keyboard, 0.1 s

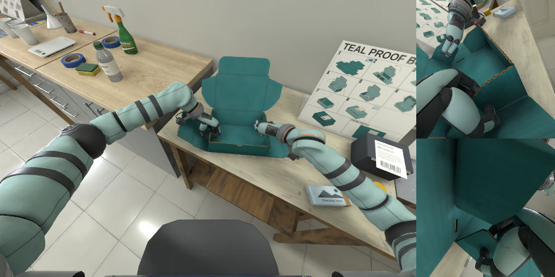R 216 461 389, 15 49 86, -98 -1 18, 0, tips 10 28 91, 17 39 90, 5 40 55. L 11 491 334, 2 96 -28, -100 1 -4, 0, tips 16 -30 90, 16 -42 91, 5 -38 52. Base. Head 0 48. Camera 503, 0 83 56, 100 0 0

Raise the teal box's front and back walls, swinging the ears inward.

R> s1
